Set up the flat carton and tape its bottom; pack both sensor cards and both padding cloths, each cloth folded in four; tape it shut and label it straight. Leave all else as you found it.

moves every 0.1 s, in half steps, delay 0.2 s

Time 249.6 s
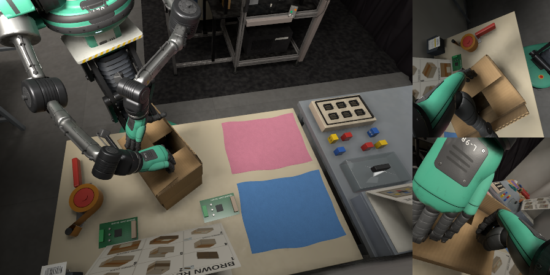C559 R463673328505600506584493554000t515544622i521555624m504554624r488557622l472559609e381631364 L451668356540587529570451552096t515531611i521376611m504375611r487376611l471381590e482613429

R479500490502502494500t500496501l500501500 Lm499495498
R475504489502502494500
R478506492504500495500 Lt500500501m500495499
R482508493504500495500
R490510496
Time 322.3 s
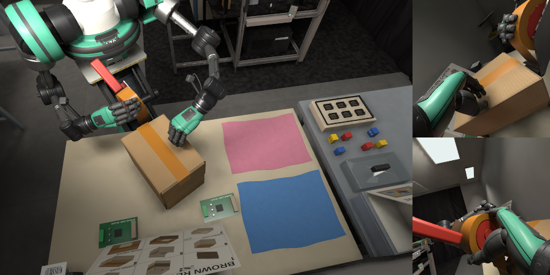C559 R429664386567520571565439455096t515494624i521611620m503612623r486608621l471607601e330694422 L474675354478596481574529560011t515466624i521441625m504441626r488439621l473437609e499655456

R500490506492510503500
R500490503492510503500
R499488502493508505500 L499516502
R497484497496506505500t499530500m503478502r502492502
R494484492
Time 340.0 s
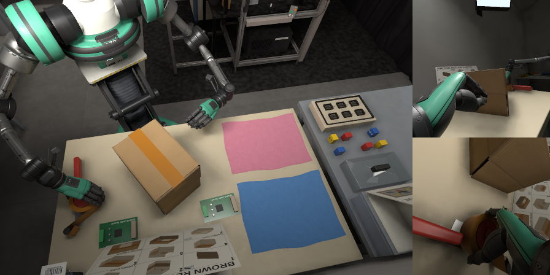C559 R384721315482595476598520506096t516494624i521611619m504612623r487609621l471607601e310666380 L482697388423550461510570571000t515458624i521448626m504450625r488449622l472447610e488681496

hold
hold
hold
hold
hold
hold
hold
hold
hold
hold
hold
Rt496529501i499491503m502476502r501492502
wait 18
Li500502499
hold
hold
Li500503499
hold
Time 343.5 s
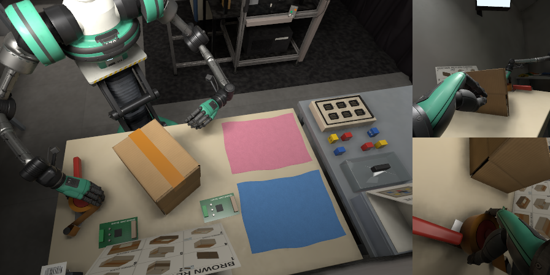C559 R383721315482595476598520506096t516494624i521611620m504612623r488609621l471607601e309666380 L482697388423550461510570571000t515458624i522448626m504450625r488449622l472447610e488681496

hold
R500500500
hold
R500502500
hold
R500504500 Lt500496499
hold
R499504502
Lt501497499
hold
hold
hold
R500498500500500500500
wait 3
R500496500
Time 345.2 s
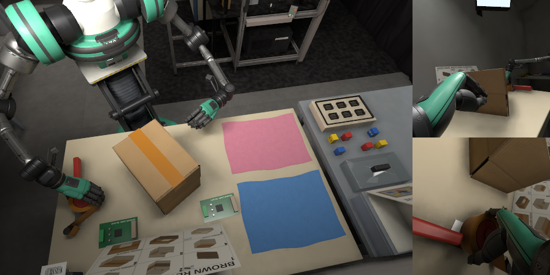C559 R383721315483595476598519506096t515494624i521611620m504612623r488609621l471607601e309666380 L482697388423550461510570571000t515458624i522448626m504450625r488449622l472447610e488681496

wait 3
Rt497527501i499492502m501481502
R500500500t499513502i500496501m501489502r500496501
Rt500499500i500501500m501500500r500501500
Ri500501499m500501499l500501499
Rt500499500i500502499m500501499r500502499l500502498
Rt500499500i500502498m500502498r500502498l500504497
R500498503t500499501i500504498m500503498r500503498l499506496
Rt500490497i500511493m500507495r500508495l500506496
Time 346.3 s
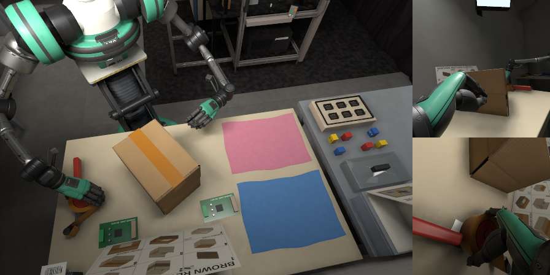C559 R383721315483595476598519506096t516491623i522613619m504614622r487610621l472606601e309666380 L482697388423550461510570571000t515458624i522448626m504450625r488449622l472447610e488681496

Rt500481491i499513491m500510492r500507495l500508493
Rt499480488i499511492m500506494r500507494
Rt499490493m500501498r500505496 Lt501496499i499504499
R500500500t497499498m500498501r500503498l500504497
Rt500503501i500499501
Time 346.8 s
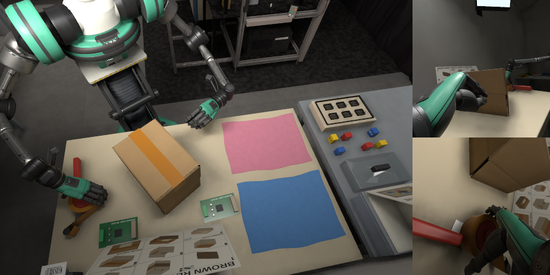C559 R383720315482595476598520506096t515473616i521627609m504624615r487619614l472613596e309666380 L482697388423550461510570571000t515458624i522448626m504450625r488449622l472447610e488681496

Ri500498502m500499501l499504496 Lt501497499i500503499
Ri500497503 Lt500497499
Ri500496503 Li500502499
Ri500495504
Ri500495504 Li499503499
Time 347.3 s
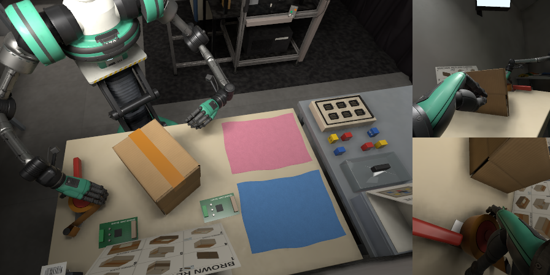C559 R383721315482595476598520506096t515472614i521627610m504622616r487622612l472617592e309666380 L482697388423550461510570571000t515458624i522448626m504450625r488449622l472447610e488681496

Lt501496499
hold
hold
Lt501497499i500503499
hold
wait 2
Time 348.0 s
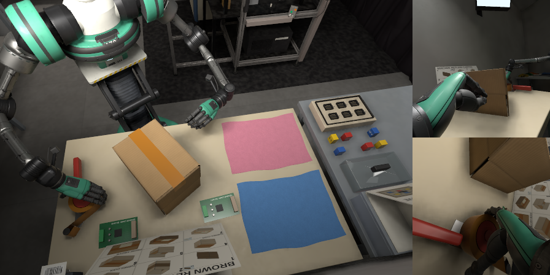C559 R383721315482595476598520506096t515473614i521621615m504622616r487622612l472618591e309666380 L482697388423550461510570571000t515458624i521448626m504450625r488449622l472447610e488681496

R500488500500500503500
R500472500
R500450500501498498500
R502436501503498497500t500502501i500498501m500498501r500498501l500499501
R506426505510496495500t500504502l500498502
R512426508515496492500t500501501m500497502r500498502l500500501
R515438507519494487500t500504503i500496503m500495504r500496503l500496504
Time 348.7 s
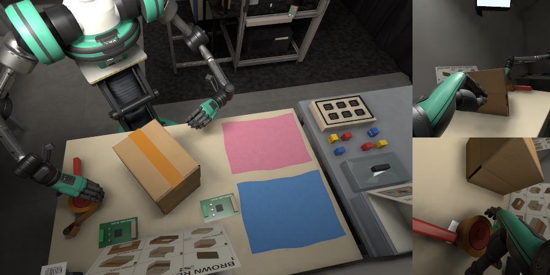C559 R383712315483596477598519507096t515473614i521620615m504621616r487621612l472618591e308663379 L482697388423550461510570571000t515458624i521448626m504450625r488449622l472447610e488681496

R518454507523492486500t500510506i500494505m500493505r500493505l500494505
R523464507524492484500i500489507m500488507r500489507l500489508
R527468508527492484500t500508504i500488507m500487505r500488506l500489508
R530472508529490482500t501504502i500486505m500487503r500487503l500490507
R535474509529490482500t501504502i500488503m500488501r500488501l501492505
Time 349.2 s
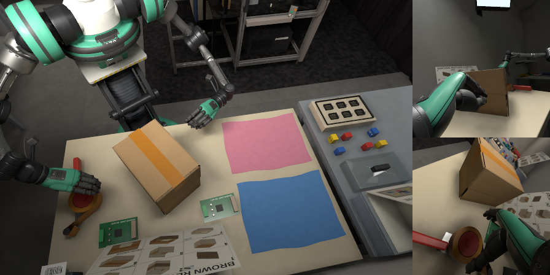C559 R388697317494600492599507515096t515483620i521613620m504612622r487613618l472610598e312661374 L482697388423550461510570571000t515458624i521448626m504450625r488449622l472447610e488681496

R537478509527490481500t500508503i500491501m500488500r500488500l501493504
R537480509526490483500t500510502i500490500m500488500r500488500l501492504
R539484510526490483500t500509501i500489500m500488500r500488500l500491504
R540488511527490484500t500501500i500496500m500495500r500495500l500497501
R540494511529490482500t500503500i500496500m500495500r500495500l500495501
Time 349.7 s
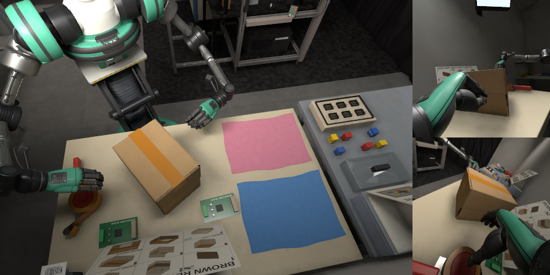C559 R398691320510598517596486523085t515493624i521594626m504592625r487593621l472597606e323664369 L482697388423550461510570571000t515458624i521448626m504450625r488449622l472447610e488681496

R539498510527492481500t500504500i500496500m500495500r500495500l500495501
R539502510526492483500t500504500i500496500l499497500
R539504510526490483500t500503500i500496500m500495500r500495500l499500499
R539506513527490484500t500504500i500496500m500495500r500495500l499503498
R539506513527490484500i500496500m500495500r500495500l499503498
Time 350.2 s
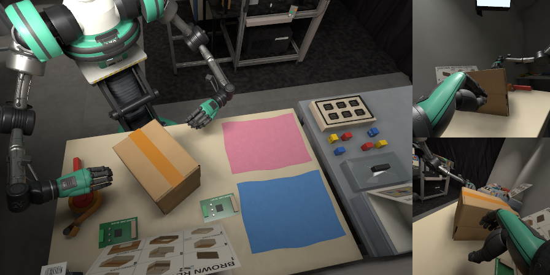C559 R409689324523588541590465525068t515500625i521585626m504582625r488583621l473583611e336668365 L482697388423550461510570571000t515458624i521448626m504450625r488449622l472447610e488681496

R540508511526490483500t500504500i500495500m500495500r500495500l499503498
R542510513527492481500t500504500i500495500m500495500r500495500l499508498
R544514514526492483500t500504500i500495500m500495500r500495500
R542514515526490483500t500504500i500494500m500495500r500495500
R539514513524490484500t500505500i500494500m500495500r500495500
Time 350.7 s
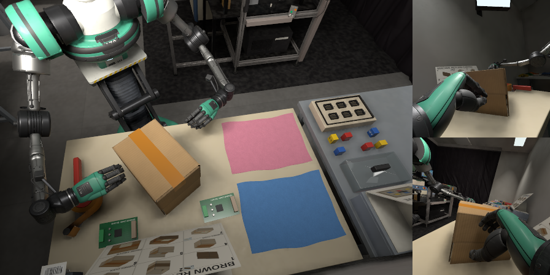C559 R420690328531571563581445522056t515505625i521578626m504574625r488575622l473584611e351668363 L482697388423550461510570571000t515458624i521448626m504450625r488449622l472447610e488681496

R535516512522492487500t500505500i500494500m500495500r500495500
R525512511515494492500t500505500i501494500m500495500r500495500
R515508510510496495500t500505500i501494500m500495500r500495500
R508504507505498497500t500506500i500494500m500495500r500495500
R503500503501500498500t500506500i500494500m500495500r500495500
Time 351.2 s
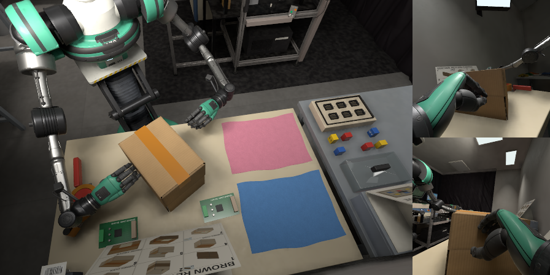C559 R429693332534552578571431515041t515512625i521569626m504566625r488567622l472590609e369660360 L482697388423550461510570571000t515458624i521448626m504450625r488449622l472447610e488681496

Rt500506500i500494500m500495500r500495500
Rt499506500i500494500m500495500r500495500
Rt499506500i500494500m500495500r500495500
Rt500506500i500494500m500495500r500495500
Rt500506500i500493500m500495500r500495500
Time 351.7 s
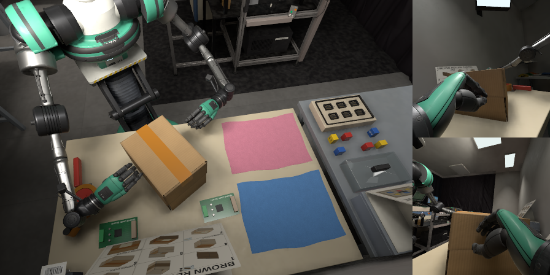C559 R430693332534550580570430514023t515521625i521560626m504558625r488560622l472590609e372657359 L482697388423550461510570571000t515458624i521448626m504450625r488449622l472447610e488681496

Rt500506500m500495500r500495500
Rt500506500i500496499r500496500
Rt500506500
Rt500506500
Rt500506500
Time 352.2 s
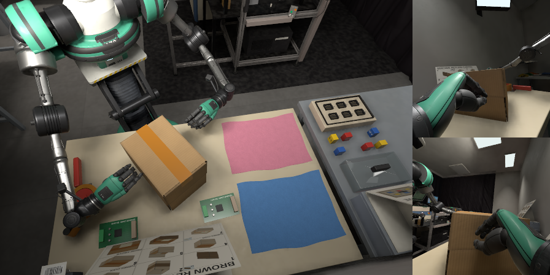C559 R430693332534550580570430514006t515530625i521551626m504551626r488552622l472590609e372657359 L482697388423550461510570571000t515458624i521448626m504450625r488449622l472447610e488681496

Rt500506500
Rt500506500
Rt500506500
Rt500508497i499496499m500498499
Rt502520491i499489495m500495497l500499500
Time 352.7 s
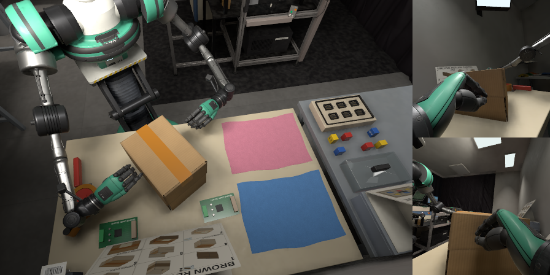C559 R430693332534550580570430514000t515538625i521551625m504550626r488551622l472590609e372657359 L482697388423550461510570571000t515458624i521448626m504450625r488449622l472447610e488681496

Rt503527486i498484493m500493496
Rt503519492i499489495m500495497
Rt501508497i498495498m500498499l500499500
Rt501497501i497500500m500500501
Rt501498500
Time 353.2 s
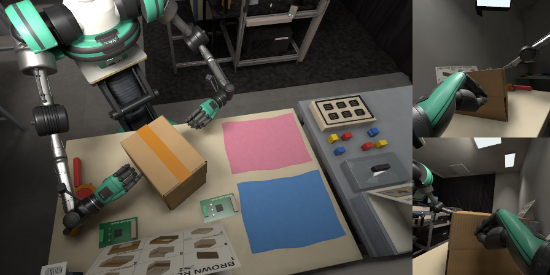C559 R430693332534550580570430514000t514547622i524549625m504549625r488551622l472589609e372657359 L482697388423550461510570571000t515458624i521448626m504450625r488449622l472447610e488681496

Rt501499500l500499500
Ri500498499m500500499
hold
hold
Rl500499500
Rt501500500
Ri500499500
Rm500499500
Rl500499500
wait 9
Li500502499
hold
hold
Li499503499
hold
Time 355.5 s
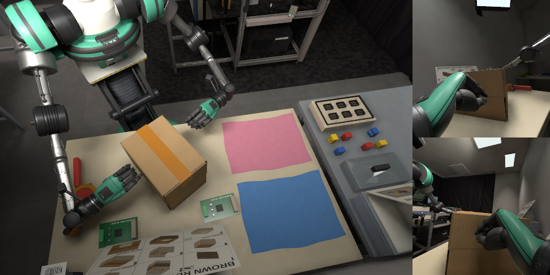C559 R430693332534550580570430514000t514543623i522551625m504550625r488551622l472585609e372657359 L482697388423550461510570571000t515458624i522448626m504450625r488449622l472447610e488681496

hold
Li500503499
hold
Ri499498499
Rt501501500
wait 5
Ri500499500
hold
hold
Rt500500499
B504499498
B512498495
Rt501501500 B522496492
B528495490
Ri499498499 B529494490
Lt500496499 B526495491
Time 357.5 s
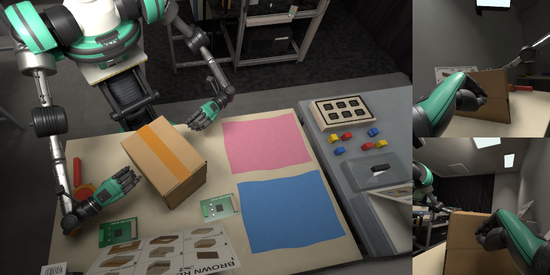C559 R430693329535550579570430513000t514542623i522551626m504549625r488551622l472585609e373657355 L482697383422550462511570570000t515458624i522448626m504450625r488449622l472447610e490681490

R496496505 B518496493
B509498496
Lt501497499
hold
hold
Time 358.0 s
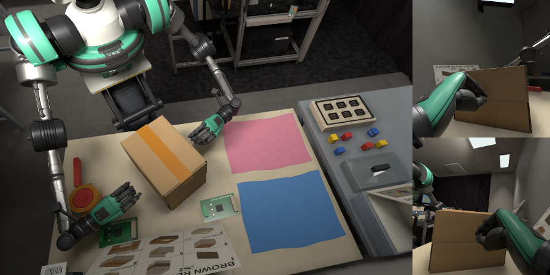C559 R432694316537550578570430511000t514542623i522551626m504549625r488551622l472585609e374658346 L485698369421550465513570570000t514458624i522448626m504450625r488449622l472447610e496681477

hold
hold
Ri500499500
hold
hold
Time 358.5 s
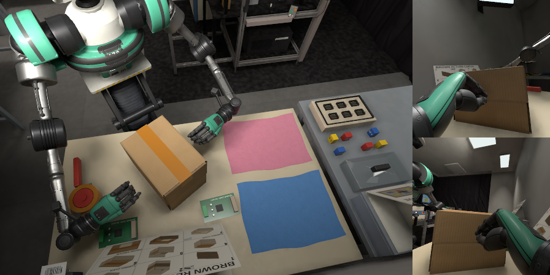C559 R432693316537550578570430511000t514542623i522551626m504549625r488551622l472585609e374658346 L485697369421550465513570570000t515458624i522448626m504450625r488449622l472447610e496681477

Ri500498499
hold
hold
hold
hold
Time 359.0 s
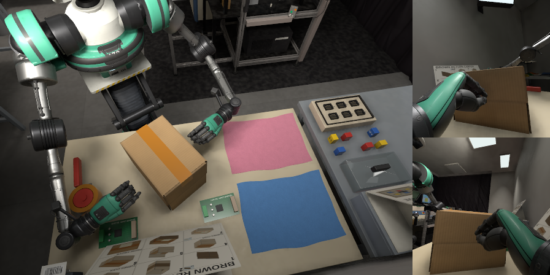C559 R432693316537550578570430511000t514542623i522551626m504549625r488551622l472585609e374658346 L485697370421550464513570570000t515458624i522448626m504450625r488449622l472447610e496681477

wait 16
Lt501496499i499504499
hold
hold
Lt501498499i500503499
R499504504m500501500l500496501 Li500501499m501500500l500499500
R501510508500502500500t500498501i500502500m500503500r500502500l499487501 L500500497500502500500t500500499i500500499m500499500r500499500
R501514514500504500500t500492501i500508500m500509500r500508500l499483501 L500500494500504500500t500506500i500493500m500492500r500493500l500493500
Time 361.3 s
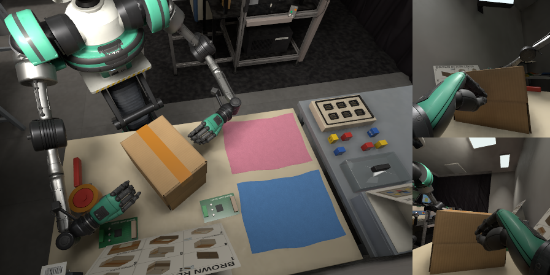C559 R432693316537550578570430511000t514542623i522551626m504549625r488551622l472585609e374658346 L485697370421550464513570570000t515458624i521449626m504450625r488449622l472447610e496681477

R504516517498506499500t500494501i500505500m500506500r500505500l501480499 L499498492499504502500t500503500i500497500m500496500r500496500l500497500
R506514518500506497500t501491500i499509500m500509500r500509500l501491499 L498498490497504500500t501507500i500493500m500492500r500492500l500494499
R507510519501506498500t501497500i499504500m500503500r500503500l501495499 L498500490497504500500t500503500i500498500m500497500r500497500l500497500
R508504518t501495501i499506500m500506501r500506500l501503500 L495500490t500507500i500493500m500492500r500493500l500493500
R511502518500504500500 L494500489500502500500m500495500l500494500
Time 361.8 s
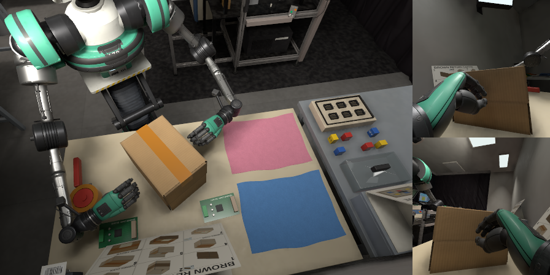C559 R432697320540550577570429509007t514536624i522558626m504558625r488558622l472563610e368668351 L485697368420550466515571569004t515462624i521444626m504444625r488443622l472442609e496681474

R514500515l500503500 L489498488
R514500512t500499500 L486498488
R512498508 L485500490l500499500
R508500507 L491500492
R505500504 L495500496
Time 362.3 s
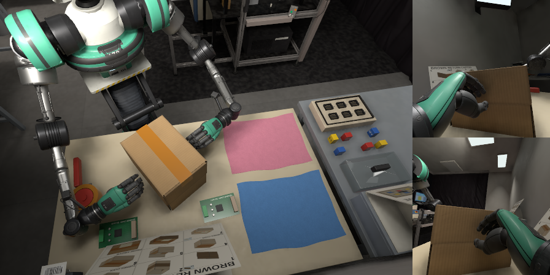C559 R436697324542550575570429507018t515531625i521564626m504563626r488564622l472566609e365674355 L483697365419549467516571568017t515469624i521437626m504437625r488436622l472435609e495681471

hold
hold
hold
L498498499
R503498503 L497498497
R503498505 L494500498
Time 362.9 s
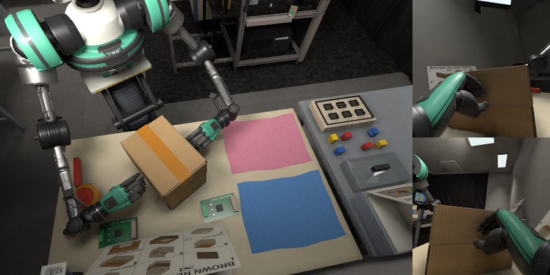C559 R437697325542550576570429507018t515530625i521564626m504563626r488564622l472566609e366674356 L482697364419549467516571568018t515469624i521437626m504437625r488436622l473434609e495682471

R503500505 L494500498
R505500504 L495500496
R505500504 L495498496
R505500504 L495500496
R505500504 L495500496m500498501
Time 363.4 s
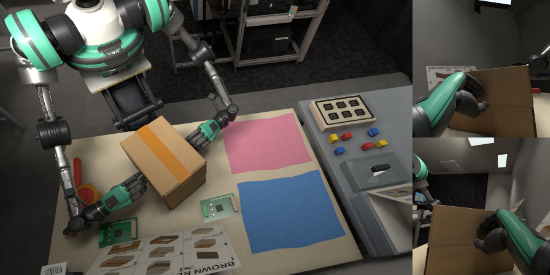C559 R438697326543550576570429507018t515530625i521564626m504563626r488564622l472566609e366675357 L481697363419549467516571568017t515469624i521437626m504438625r488436622l473434609e495682470

Rm501501500
Rm501502500 Lm499496501
R503502505m501503500
Rm500504501 L494502498i499498500m499495502
R503500505
Rm500505502 Lm500494502
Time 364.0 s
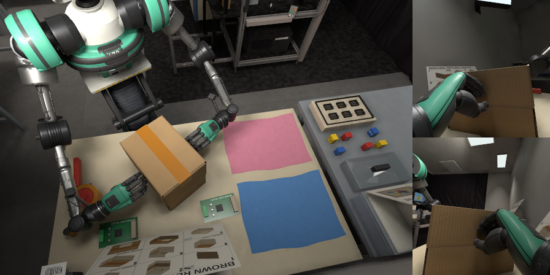C559 R438697326543550575570429507016t515531625i521562625m505561624r488564622l472566609e366675357 L480697363420549467516571568016t515469624i521438625m504439624r488436622l473434609e494682470

Ri500502500 Lm500494502
Rm500506503
Ri500503501m499507503 Lm500494502
Lm500493502
Rm499507502 Li501498500
Rm499508502 Li501498501
Li501498501
R506498505 L494496498m499493502
R505492504i501503501m500508502 L494492498m499492503
R503484505m500508502 L494484498
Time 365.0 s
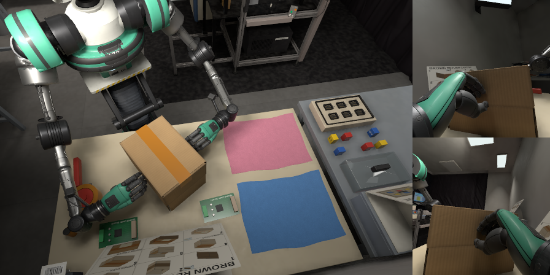C559 R438697326543550575570429506017t515531625i521563625m504562625r488564622l472566609e365675357 L481697363420549467515571568017t515469624i521437625m504438625r488436622l473434609e494682470

R503480505m500508502 L494478498
R505480512500502500500 L500478497500506500500m500492502
R506484521500506500500i500503500 L508482499500510500500
R508488528500508500500 L514486502500512500500
R512490529500508500500 L515488505501510498500
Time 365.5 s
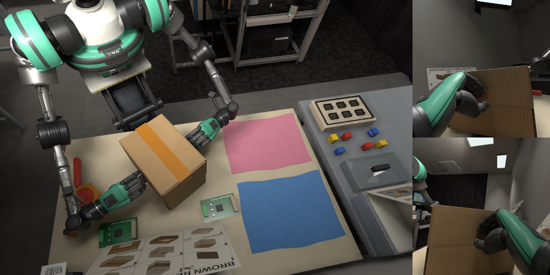C559 R438693326544550575570429506017t515531625i521563626m504563625r488564622l472566609e364676358 L481694363419549467516571568018t515469624i521437626m504437626r488436622l473434609e495681470

R513492527500506500500 L516490509501510498500i500498500
R513494527500504500500 L518492510500508500500
R513494527500504500500 L516492509500508500500i499498500
R512494523500504500500 L513492509500508500500i499500500
R510496519500504500500i500500501 L511492509
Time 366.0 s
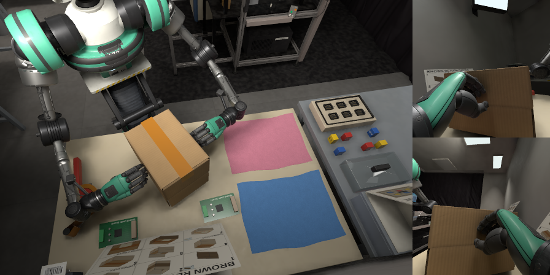C559 R440691331549549572570429501019t515531625i521565625m504564626r488564622l472566609e358683365 L486691365417549474521571567019t515469624i521436625m504436626r488436622l473434609e498679467

R510498516 L508496507500504500500m500494501
R508498512m500504501 L503496503i500501500
Ri500499500
hold
Ri499500499m500503501 Lm500495501
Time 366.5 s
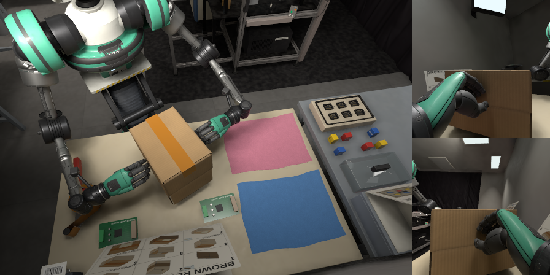C559 R442690335552549570570429498019t515531625i521564626m504565626r488564622l472566609e357685368 L490690367416549476523571566019t515469624i520436625m504436625r488436622l473434609e499677466

Ri500500499
hold
hold
Rm500503501 Lm500496502
R503500503500500500500 L496500499
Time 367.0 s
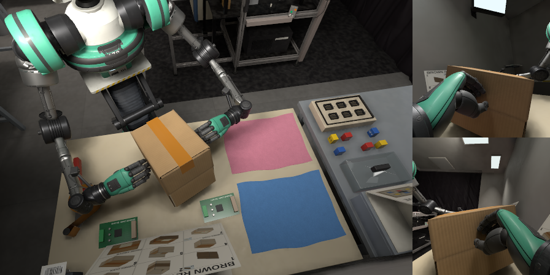C559 R442690335552549570570429498018t515531625i521564625m504564625r488564622l472566609e357685368 L490690367416549476523571566019t515469624i520436625m504436625r488436622l473434609e499677466

R503502505501502498500 L494500498499500502500
R505502507504502495500 L491502498496498505500
R505502507504504493500 L493502499495496509500
R505504507505506491500i500500501 L493502499495494509500i501500500
R505504507506506490500 L491502498494494510500
R503504508506504490500 L491502498492494509500
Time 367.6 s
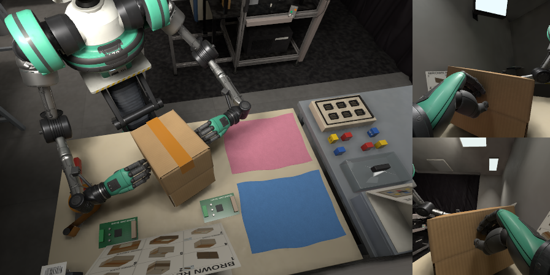C559 R443690335555546570568427495017t515531625i521563625m504563625r488564622l472566609e357686370 L489690367415546474520573565018t515469624i520437625m504437625r488436622l473434609e498678466

R503504508507504492500i500503501 L491502498492494509500i500498501m500494502
R505500507507504492500i500504501m499506502 L491500498493494508500i500497501
R505496507505504494500i500505501 L491494498495496506500i500496501m500493502
R505490507 L491488498i500495501
R506482508501502498500i500506502 L493480496499500502500
